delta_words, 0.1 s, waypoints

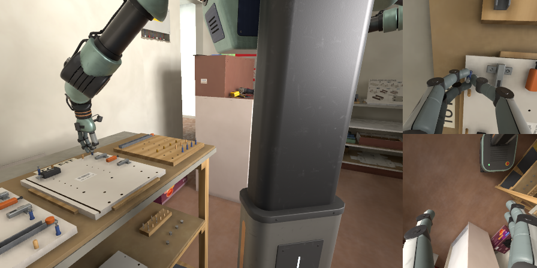R 494 113 945, 0 100 0, -99 0 -17, 126, tips 0 -75 146, 12 74 147, -12 74 147. L -477 332 882, -4 99 14, 88 10 -46, 0, tips 0 7 145, 12 -8 147, -12 -4 144. Base. Camera 393, 0 29 96, 100 0 0

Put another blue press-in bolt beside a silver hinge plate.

R right 0 L down 8 near 1 tipaway 0 open 1t500494497i500509496m500501500 B500500500
